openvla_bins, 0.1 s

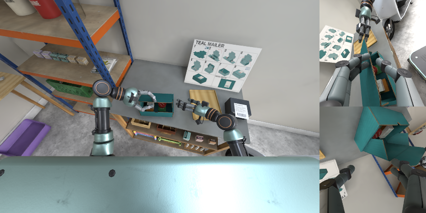R 143 -29 634, -63 -41 66, -76 18 -62, 84, tips 0 -51 145, 12 50 147, -12 50 146. L -40 -20 573, 84 22 50, -31 94 10, 14, tips 0 16 145, 12 -14 146, -12 -16 147. Base. Head 0 60. Camera 687, 0 -50 -87

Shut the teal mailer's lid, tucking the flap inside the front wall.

131 121 132 102 124 130 172 128 128 128 128 128 128 128 128 128 128 128 128 128 128 128 26 128 128 128 128 128 128 128 128 128 128 128 128 128 128
